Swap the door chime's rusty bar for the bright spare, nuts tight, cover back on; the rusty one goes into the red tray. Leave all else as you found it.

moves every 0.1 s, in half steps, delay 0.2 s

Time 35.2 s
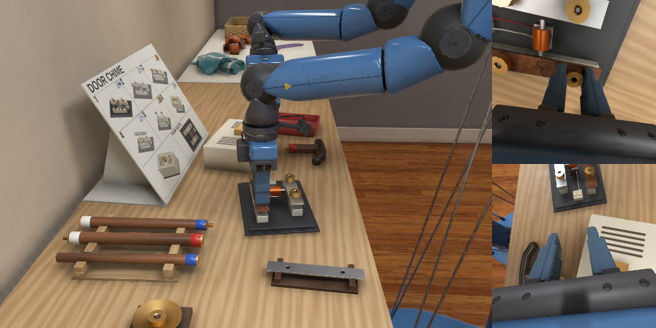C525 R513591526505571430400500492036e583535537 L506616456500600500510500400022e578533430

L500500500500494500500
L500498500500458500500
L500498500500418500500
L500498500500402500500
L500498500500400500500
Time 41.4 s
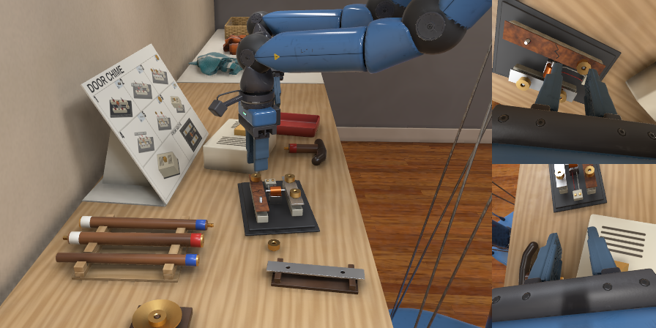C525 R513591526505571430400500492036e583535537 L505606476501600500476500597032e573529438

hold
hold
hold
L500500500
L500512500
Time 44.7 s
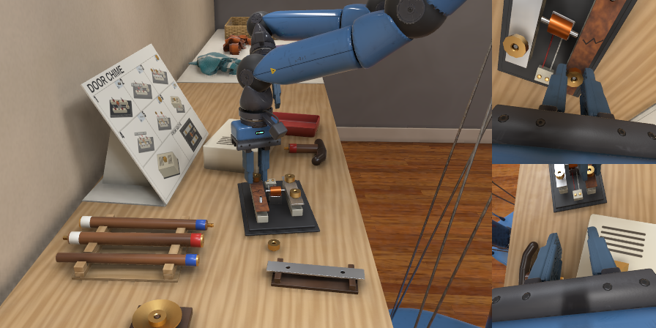C525 R513591526505571430400500492036e583535537 L504617479500600500408500460022e567523443

L502498499500396500500
L502498499500396500500
L502498499500398500500
L502498499500398500500
L502498499500396500500
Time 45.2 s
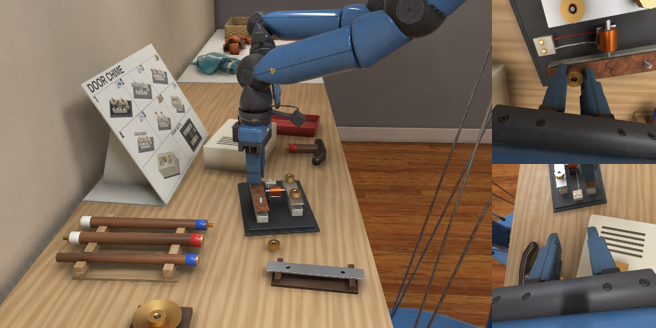C525 R513591526505571430400500492036e583535537 L504617479500600500482500402022e567523443

L502498499500396500500
L502498499500396500500
L502498499500398500500
L503498501500398500500
L503498501500396500500
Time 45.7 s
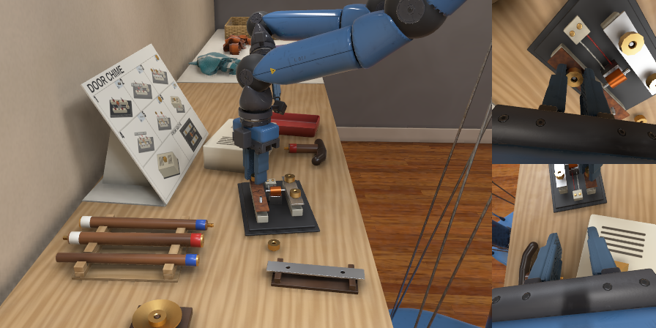C525 R513591526505571430400500492036e583535537 L504617479500600500572500431022e567523443

L501498502500396500500
L501498502500396500500
L501498502500398500500
L500498500500398500500
L500498500500404500510
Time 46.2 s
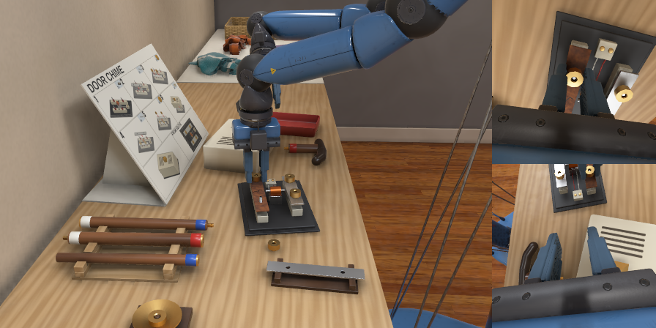C525 R513591526505571430400500492036e583535537 L504617479500600500598500522022e567523443

L500498500500440500506
L500498500500478500500
hold
hold
L500500500
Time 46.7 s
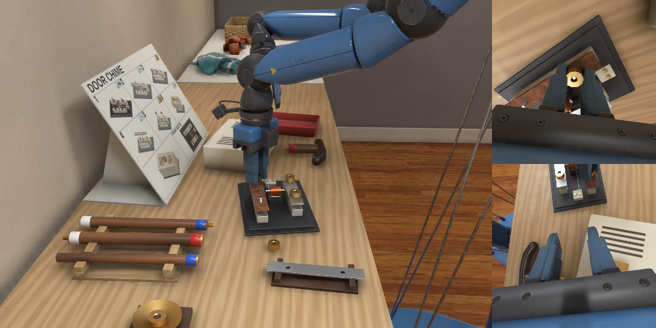C525 R513591526505571430400500492036e583535537 L504617479500600500564500577022e567523443

L500500500500508500500
L500500500500546500500
L502500499500586500500
L502500499500602500500
L502500499500604500500
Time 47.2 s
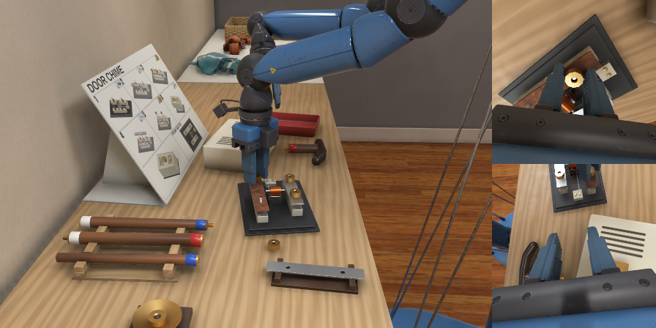C525 R513591526505571430400500492036e583535537 L504616479500600500575500567028e567523443

L500500500500606500500
L500500500500606500500
L500498500500606500500
L500498500500606500500
L500500500500606500500
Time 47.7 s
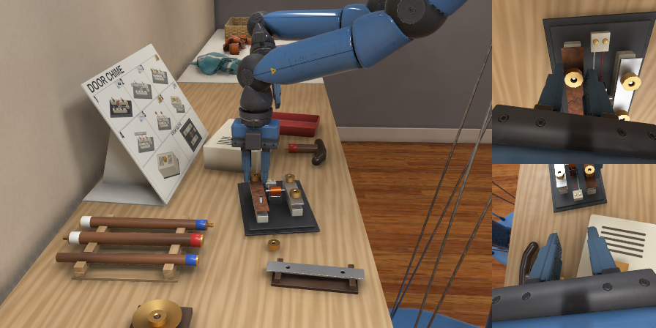C525 R513591526505571430400500492036e583535537 L504617479500600500597500474028e567523443

L500500500500606500500
L500498500500606500500
L500498500500606500500
L502500499500604500500
L502500499500604500500
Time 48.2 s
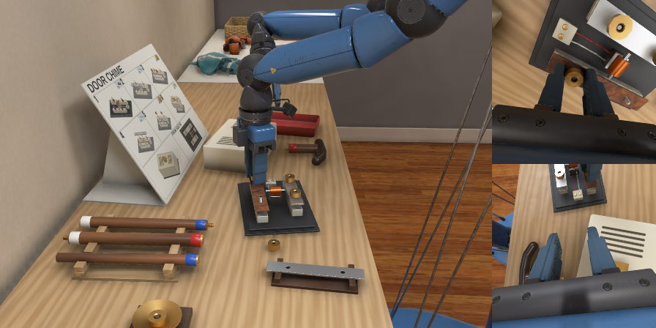C525 R513591526505571430400500492036e583535537 L504616479500600500529500404028e567523443

L500500500500606500500
L500500500500606500500
L500500500500606500500
L500498500500606500500
L500498500500606500500
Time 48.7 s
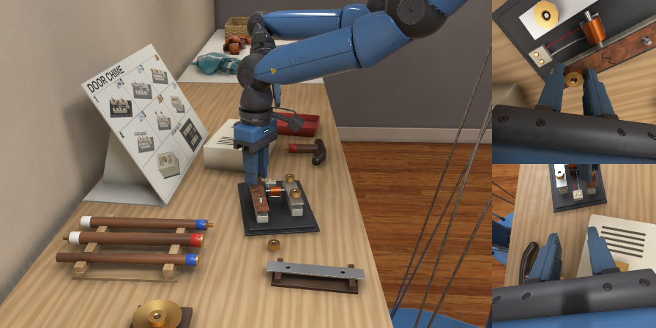C525 R513591526505571430400500492036e583535537 L504617479500600500435500424028e567523443

L502500499500606500500
L500500500500606500500
L500500500500606500500
L500498500501606502500
L500498500501606502500
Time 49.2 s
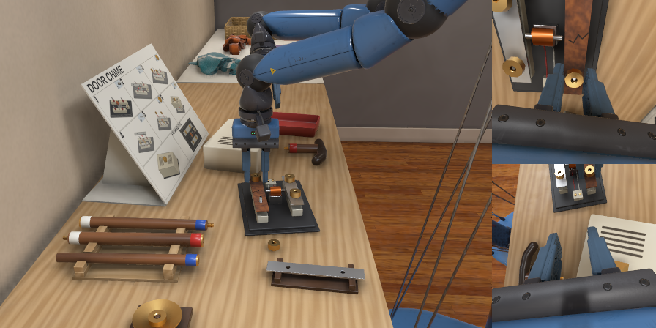C525 R513591526505571430400500492036e583535537 L504617479500600500401500515028e567523443

L502500499500606500500
L502500499500606500500
L500500500500606500500
L500500500500598500500
L500498500500562500500
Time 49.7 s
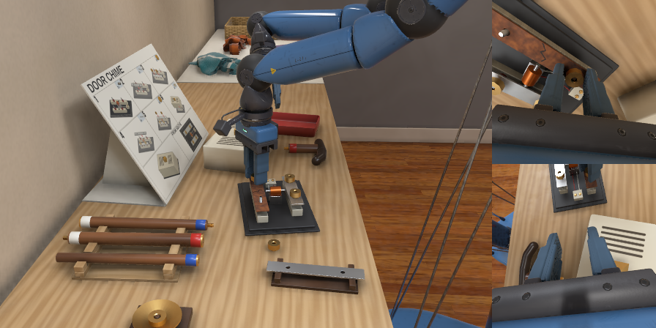C525 R513591526505571430400500492036e583535537 L504616479500600500460500592028e567523443

hold
hold
L500500500500500500472
hold
hold
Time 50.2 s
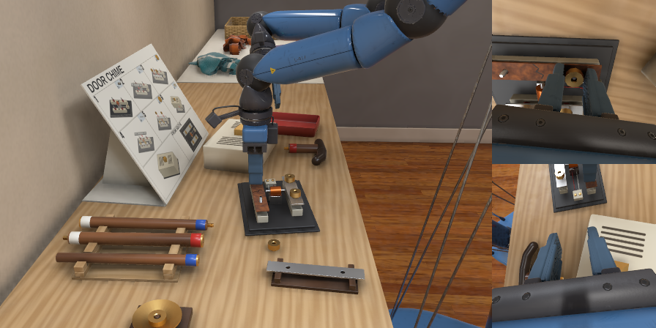C525 R513591526505571430400500492036e583535537 L504616479500600500507500600028e567523443

hold
hold
hold
hold
hold
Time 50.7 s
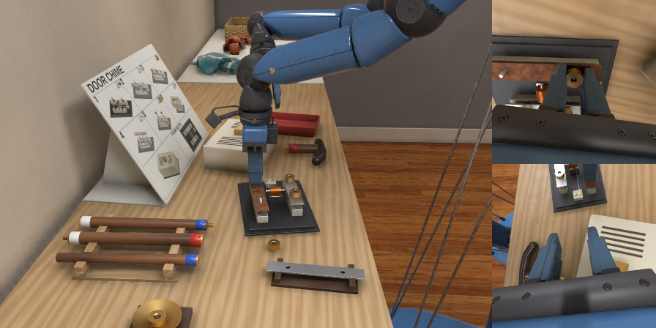C525 R513591526505571430400500492036e583535537 L504616479500600500507500600022e567523443

L500500500500454500500
L500500500500410500500
L500500500500396500500
L500500500500394500500
L500500500500394500500
L500500500498394501500
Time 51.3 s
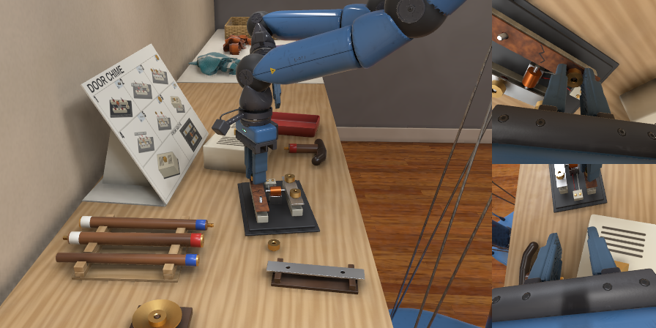C525 R513591526505571430400500492036e583535537 L504616479500600500446500584022e567523443

L500500500498394501500
L500500500500394500500
L500500500500394500500
L500500500500394500500
L500500500500394500500
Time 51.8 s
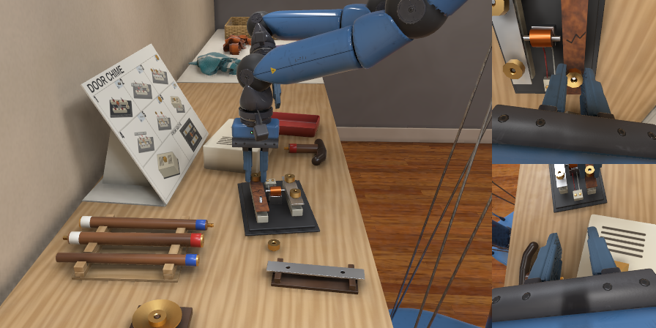C525 R513591526505571430400500492036e583535537 L504616479500600500400500499022e567523443

L500500500500394500500
L500500500500394500500
L500500500500394500500
L500500500500394500500
L500500500500394500500
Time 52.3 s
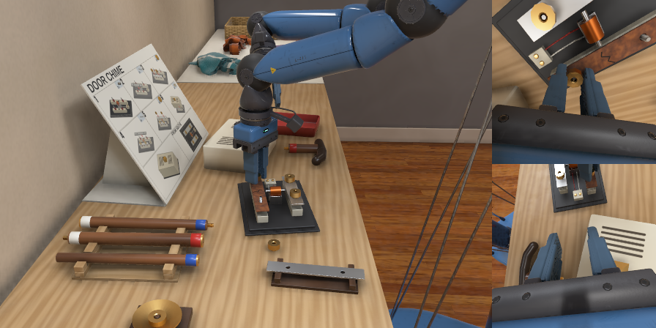C525 R513591526505571430400500492036e583535537 L504616479500600500448500415022e567523443

L500500500500394500500
L500500500500394500500
L500500500500394500500
L500500500500394500500
L500500500500394500500
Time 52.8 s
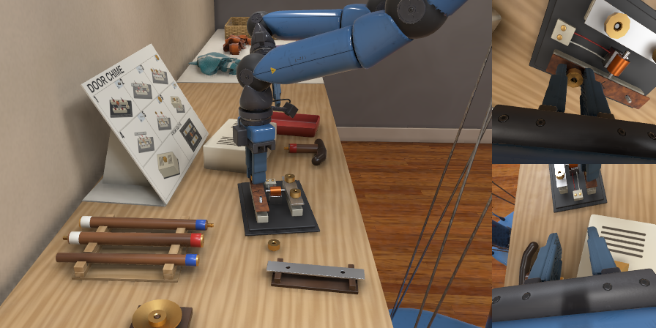C525 R513591526505571430400500492036e583535537 L504616479500600500544500410022e567523443

L500500500500394500500
L500500500500394500500
L500500500500394500500
L500500500500394500500
L500500500500394500500
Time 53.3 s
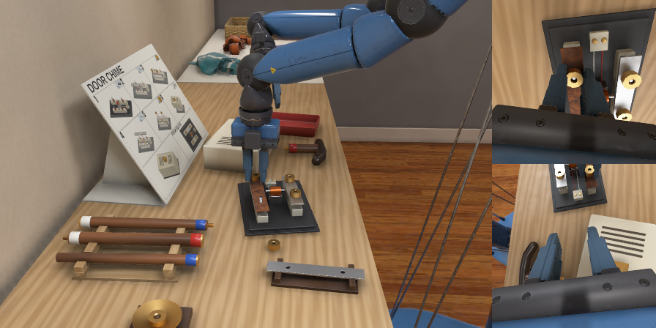C525 R513591526505571430400500492036e583535537 L504616479500600500599500490022e567523443

L502500499499394498500
L502500499500402500510
L502500499500440500506
L502500499499478498500
hold
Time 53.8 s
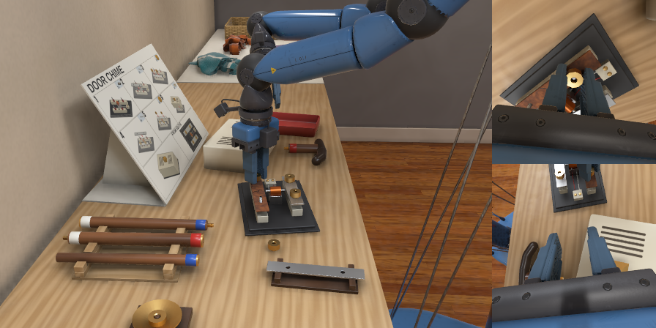C525 R513591526505571430400500492036e583535537 L504616479500600500571500571022e567524443

L500498500500508500500
L498498501500546500500
L500498500500586500500
L500498500500604500500
L500500500500606500500
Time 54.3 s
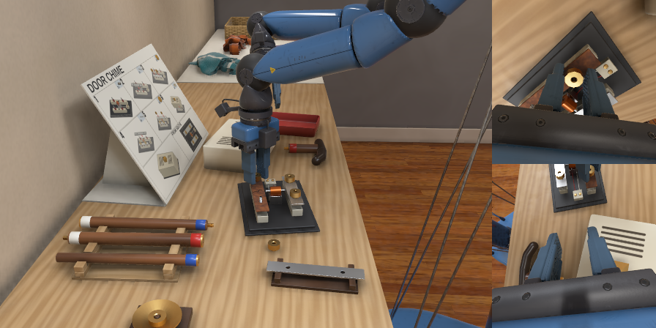C525 R513591526505571430400500492036e583535537 L504616479500600500580500560028e567523443

L500500500502606499500
L500500500502606499500
L500500500500606500500
L500500500500606500500
L500498500500606500500
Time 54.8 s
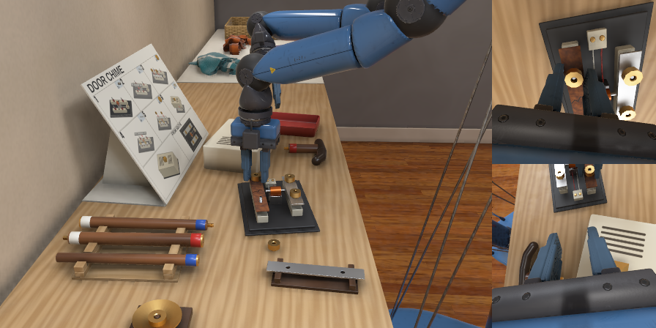C525 R513591526505571430400500492036e583535537 L504616479500600500593500464028e567523443

L500498500500604500500
L502500499500606500500
L502500499500606500500
L502500499500606500500
L500500500500606500500
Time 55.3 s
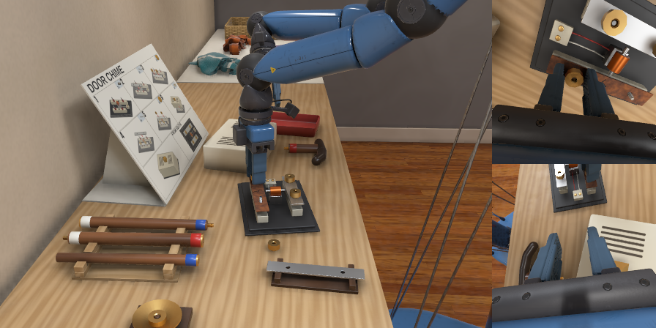C525 R513591526505571430400500492036e583535537 L504616479500600500519500402028e567523443

L500500500500606500500
L500498500500606500500
L500498500500606500500
L500500500500606500500
L500500500500604500500
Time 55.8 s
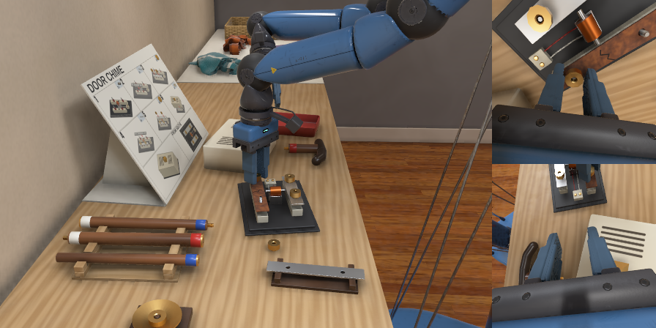C525 R513591526505571430400500492036e583535537 L504616479500600500427500432028e568524443

L500500500500606500500
L500498500500606500500
L502498499500606500500
L502500499500606500500
L500500500500606500500
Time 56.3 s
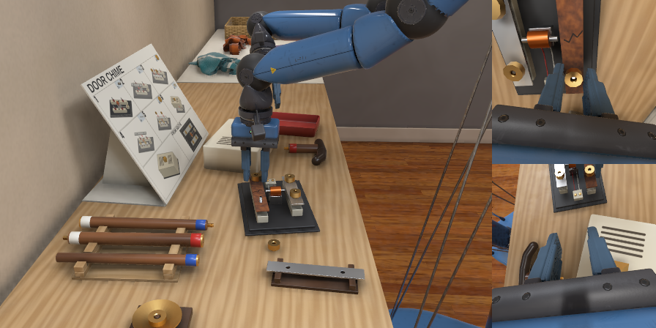C525 R513591526505571430400500492036e583535537 L504616479500600500401500515028e567523443

L500498500500606500500
L500500500500606500500
L500500500500604500500
L500500500500598500500
L502500499500562500500
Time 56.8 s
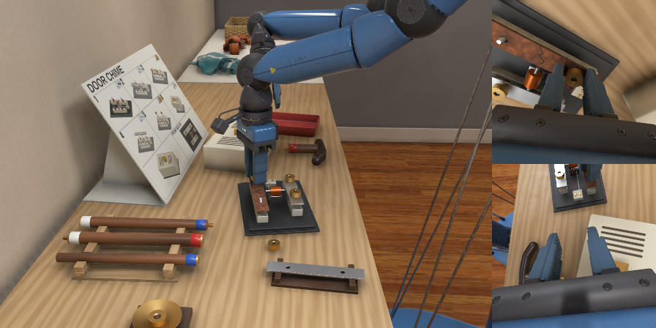C525 R513591526505571430400500492036e583535537 L504616479500600500470500595028e567523443

hold
L500498500
L500498500500500500472
hold
hold
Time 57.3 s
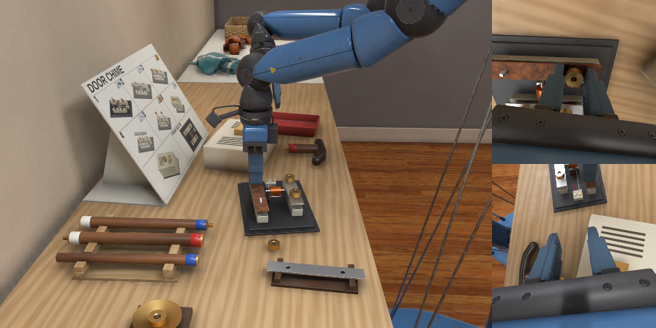C525 R513591526505571430400500492036e583535537 L504616479500600500507500600028e567523443

L500500500
hold
hold
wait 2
L500500500501454502500
L500500500501410502500
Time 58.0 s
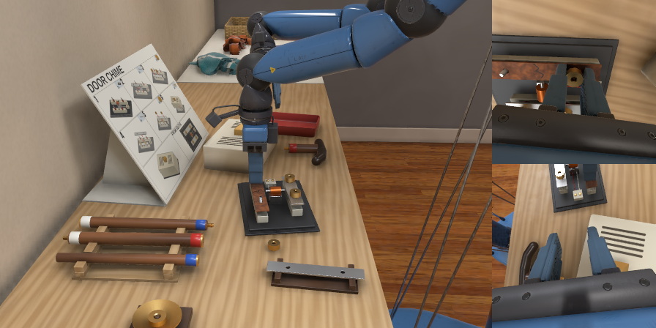C525 R513591526505571430400500492036e583535537 L504616479500600500507500600022e567523443

L500500500500396500500
L500500500500394500500
L500500500500394500500
L500500500500394500500
L500500500500394500500
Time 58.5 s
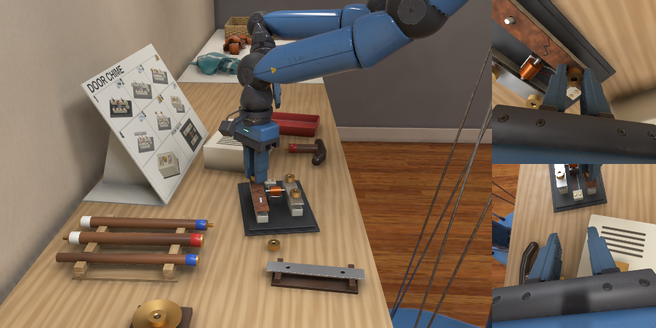C525 R513591526505571430400500492036e583535537 L504616479500600500430500571022e567523443

L500500500500394500500
L500500500500394500500
L500500500500394500500
L500500500500394500500
L500500500500394500500
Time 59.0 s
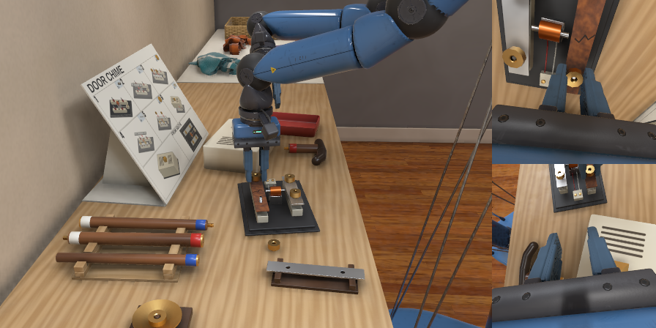C525 R513591526505571430400500492036e583535537 L504616479500600500402500479022e567523443

L502500499500394500500
L502500499500394500500
L502500499500394500500
L502500499500394500500
L502500499500394500500
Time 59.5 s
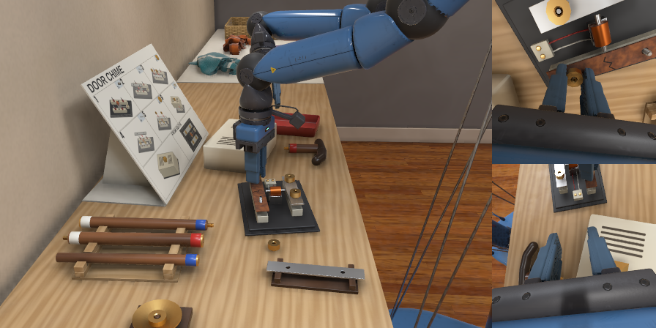C525 R513591526505571430400500492036e583535537 L504616479500600500466500406022e567524443

L502500499500394500500
L502500499500394500500
L502500499500394500500
L500500500500394500500
L500500500500394500500
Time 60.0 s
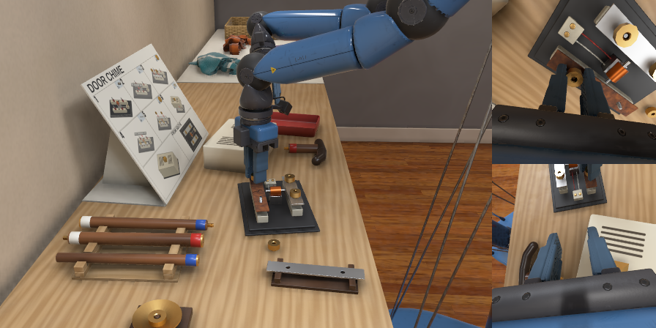C525 R513591526505571430400500492036e583535537 L504616479500600500561500421022e567524443

L500500500500394500500
L500500500500394500500
L500500500500394500500
L500500500500394500500
L500500500500394500500
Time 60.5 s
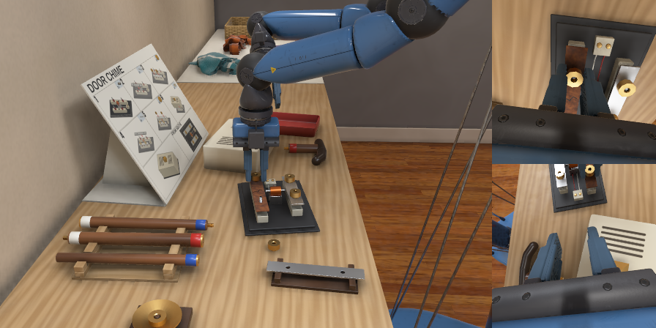C525 R513591526505571430400500492036e583535537 L504616479500600500599500510022e567523443

L500500500500402500510
L500500500500440500506
L500500500500478500500
hold
hold
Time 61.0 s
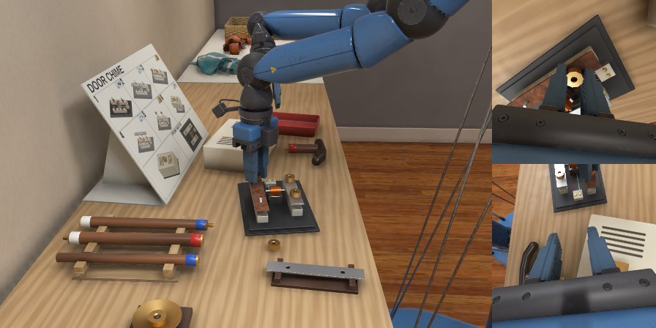C525 R513591526505571430400500492036e583535537 L504616479500600500565500576022e567524443

hold
L500500500500508500500
L502500499500548500500
L502498499500588500500
L500498500500606500500
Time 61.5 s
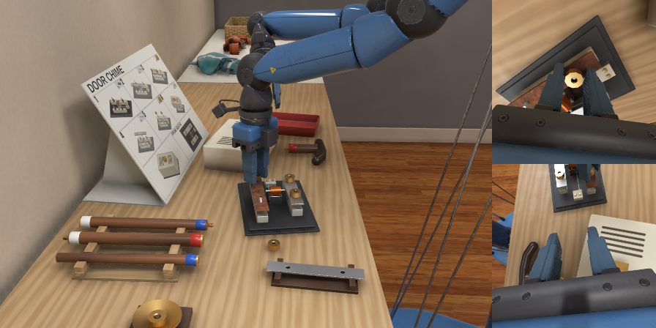C525 R513591526505571430400500492036e583535537 L504616479500600500565500576028e567523443

L500500500500610500500
L500500500500610500500
L500500500500610500500
L500498500500610500500
L500498500500610500500
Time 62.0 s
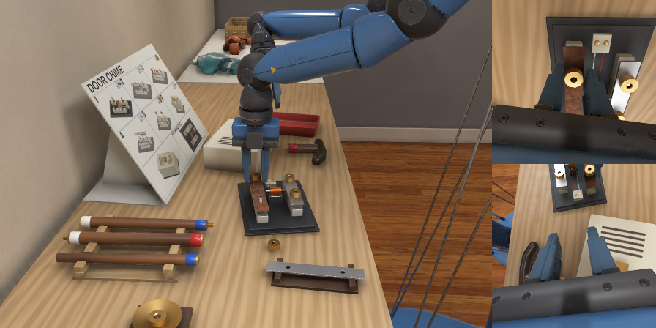C525 R513591526505571430400500492036e583535537 L504616479500600500598500480028e567524443

L502500499500610500500
L500500500500610500500
L500500500499610498500
L500498500500602500500
L500500500500562500500
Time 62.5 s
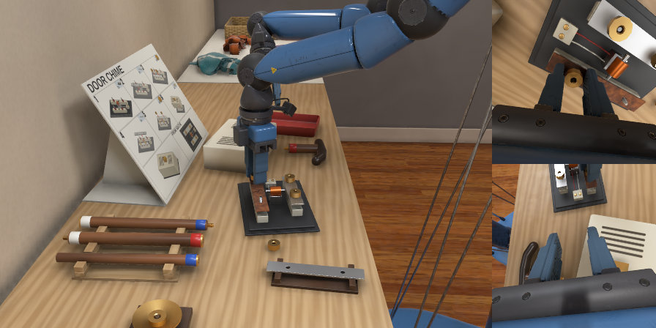C525 R513591526505571430400500492036e583535537 L504616479500600500532500405028e568524443

L502500499500522500500
hold
L502500499500500500472
hold
hold
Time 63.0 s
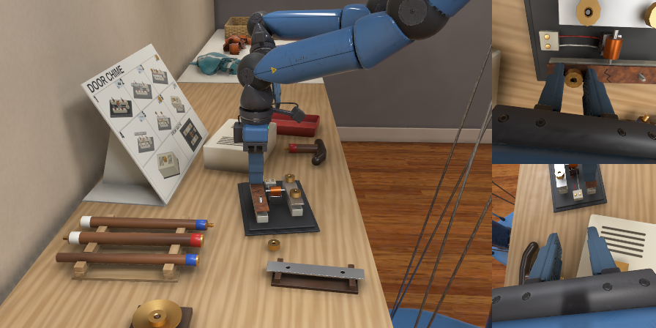C525 R513591526505571430400500492036e583535537 L504616479500600500493500400028e568524443

hold
L500500500500492500500
L500500500500454500500
L500500500500412500500
L500500500500396500500
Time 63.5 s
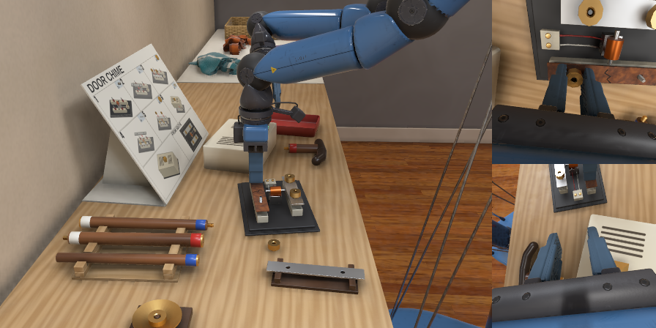C525 R513591526505571430400500492036e583535537 L504616479500600500500500400022e568524443

L500500500500394500500
L500500500500392500500
L500500500500392500500
L500500500500392500500
L500500500500392500500
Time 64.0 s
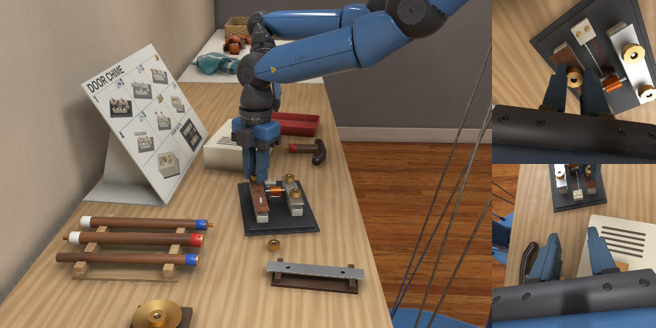C525 R513591526505571430400500492036e583535537 L504616479500600500584500446022e567523443

L500500500500392500500
L502500499500392500500
L502500499500392500500
L502498499500400500500
L500494500500438500500
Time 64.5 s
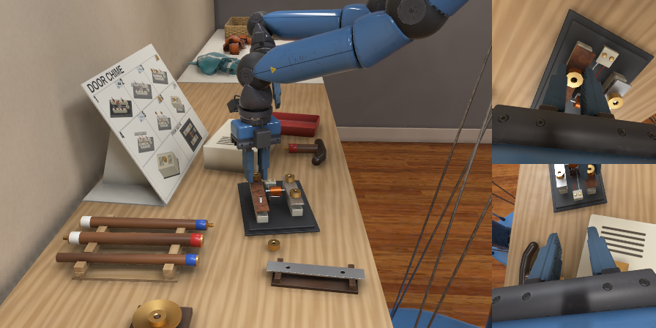C525 R513591526505571430400500492036e583535537 L504616479500600500590500543022e567523443

L500490500500478500500
hold
hold
hold
L503472492
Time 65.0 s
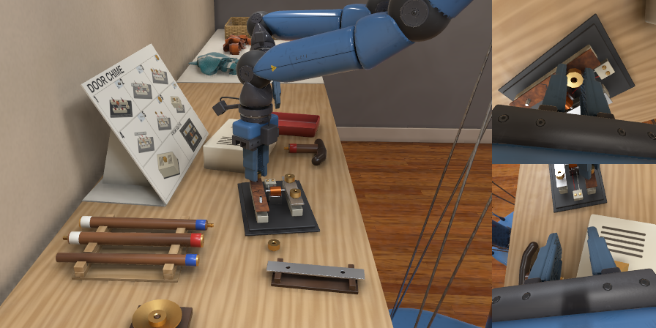C525 R513591526505571430400500492036e583535537 L504615479500600500567500574022e568524442

L508448479
L523462445
L535484414
L543498397499498498500
L543500397499496498500
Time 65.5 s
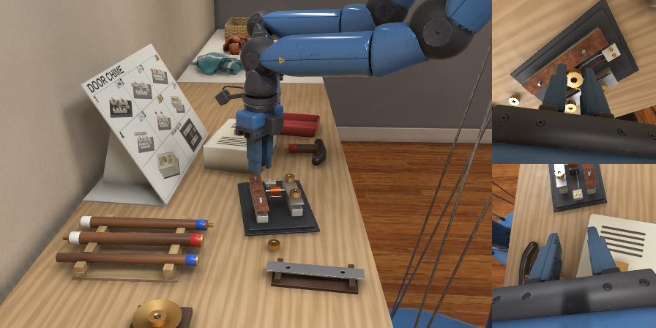C525 R513591526505571430400500492036e583535537 L507607471500600500567500574022e575530437

L541502398500494500500
L541504398
L540512400497496499500
L537528408497496499500
L525560438500496500500
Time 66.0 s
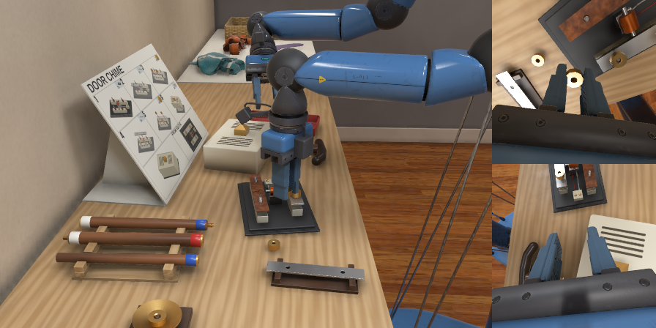C525 R513591526505571430400500492036e583535537 L519608442500600501564499577022e594540422

L513586470
L504578489
L499554498498500501510
L499528503
hold
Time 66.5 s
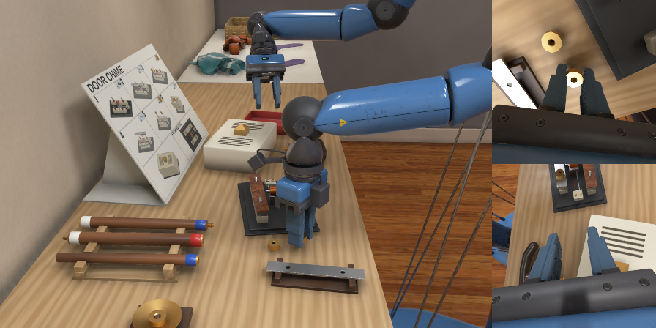C525 R513591526505571430400500492036e583535537 L523625431501600501562499578022e598541418

hold
L502500499
hold
hold
hold
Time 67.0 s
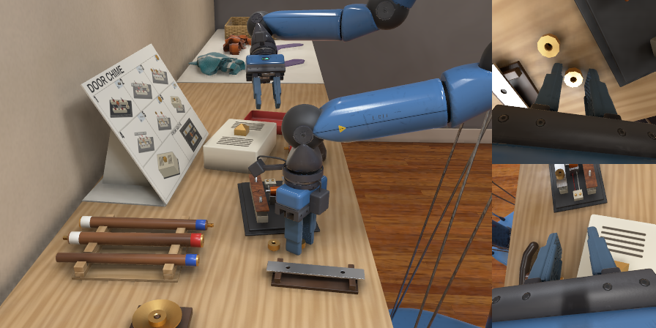C525 R513591526505571430400500492036e583535537 L523627431500600500562500578032e597541418

hold
R495508469 L505476496
R489516437 L509450491501498502500
R485522414 L512432488504488514500
R483524405 L513426481506476528508
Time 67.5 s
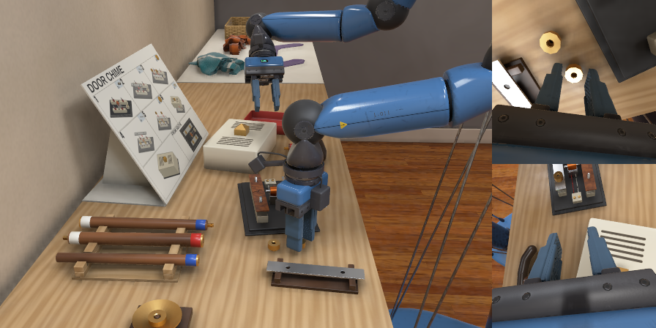C525 R512592521505571430400500492036e583535536 L524623430500600500562500578032e598541418

R483526400 L521442460511468539500
R483526400 L527466439515466544500
R481526401 L531490429518464544500
R483526405 L532502426520464544500
R482522418 L526506436521468541500
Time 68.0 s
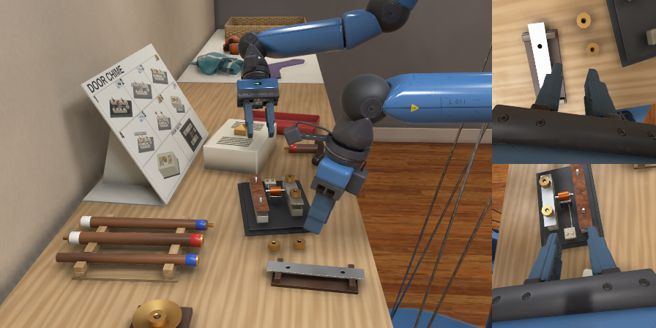C525 R507599495506571430400500492036e580535528 L529609420469595506539507592032e623543415

R484518437 L518506452519476533500
R491510465 L510504474511486519500
R497502488
hold
hold
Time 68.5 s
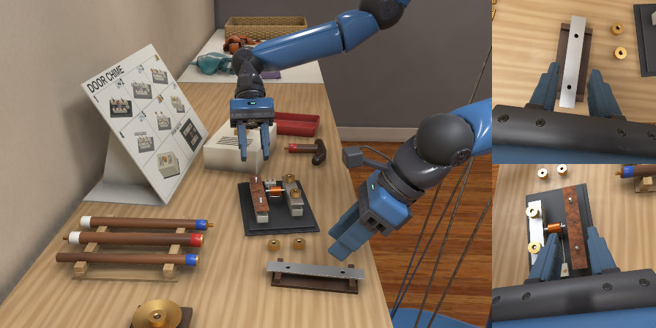C525 R504604478506571430400500492036e575533522 L534611407443581511518499598040e641539422

hold
hold
R503528488
R504554476
R502558481
R500548491
